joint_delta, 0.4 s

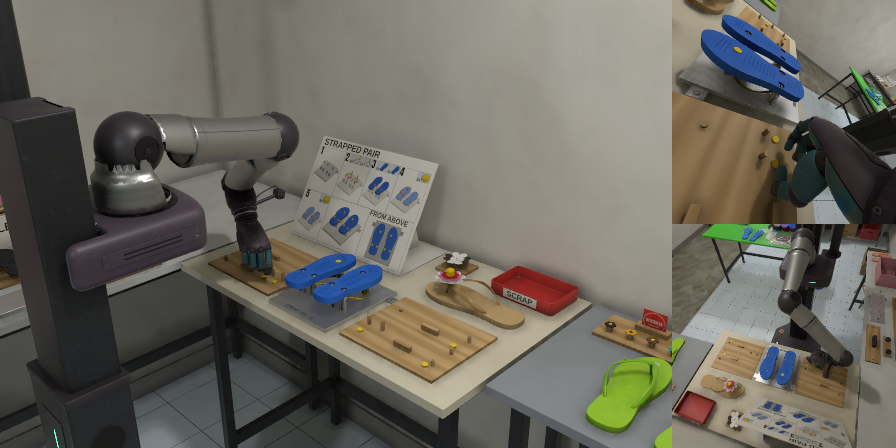R joints -6 100 59 65 95 -94 2, 466 205 17, 0 0 -100, -34 -94 0, 13, tips 17 27 106, 18 67 108, 6 43 74, -10 40 66, -21 39 60. Torso joints 872. Base. Camera -463 -1082 800, 63 68 -38, 73 -69 -3

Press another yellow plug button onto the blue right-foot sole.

R488524492470492518491501t500500500m500500500r500500500l500500500 B500500500
